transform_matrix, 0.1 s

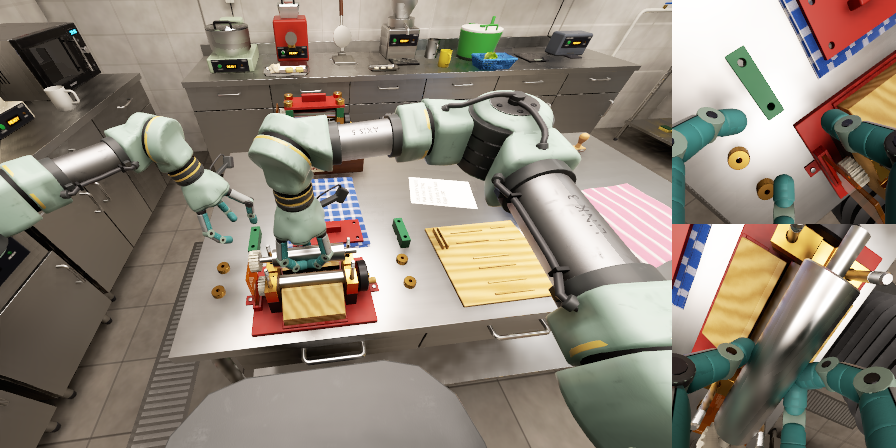R 437 8 151, 0 -5 -100, -100 1 0, 26, tips 0 -32 147, 6 14 140, -6 14 140. L 583 169 120, 0 -35 -94, 0 -94 35, 63, tips 0 40 147, 35 -20 146, -34 -20 146. Base. Head -7 45. Camera 110 -8 570, 70 -9 -71, -12 -99 0
right matrix: -0.006 -1.000 -0.004 0.437 -0.999 0.007 -0.052 0.008 0.052 0.003 -0.999 0.151; gripper: 0.026; thumb: 0.000 -0.032 0.147; index: 0.006 0.014 0.140; middle: -0.006 0.014 0.140
left matrix: 1.000 -0.002 -0.005 0.583 -0.004 -0.936 -0.351 0.169 -0.004 0.351 -0.936 0.120; gripper: 0.063; thumb: 0.000 0.040 0.147; index: 0.035 -0.020 0.146; middle: -0.034 -0.020 0.146
base: 0.000 0.000 0.000
head: -0.121 0.778

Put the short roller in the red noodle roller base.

right matrix: -0.007 -1.000 0.001 0.437 -0.999 0.007 -0.052 0.008 0.052 -0.001 -0.999 0.155; gripper: 0.011; thumb: 0.000 0.003 0.130; index: -0.008 -0.004 0.127; middle: 0.007 -0.004 0.127
left matrix: 1.000 -0.002 -0.008 0.611 -0.003 -0.988 -0.156 0.162 -0.007 0.156 -0.988 0.094; gripper: 0.064; index: 0.034 -0.019 0.146; middle: -0.034 -0.019 0.146
